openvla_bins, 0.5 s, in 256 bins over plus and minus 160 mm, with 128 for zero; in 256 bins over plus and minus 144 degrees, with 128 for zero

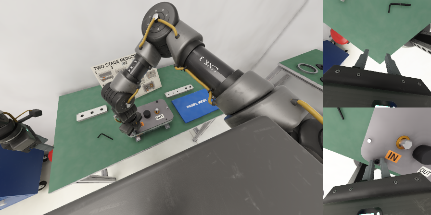R -143 127 589, 0 57 82, 45 -73 51, 18. L -496 159 464, 1 57 82, 81 48 -33, 48. Base. Camera 664, 0 -57 -82

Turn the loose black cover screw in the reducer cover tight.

128 128 127 128 97 82 41 128 128 128 128 128 128 110 128 128 128
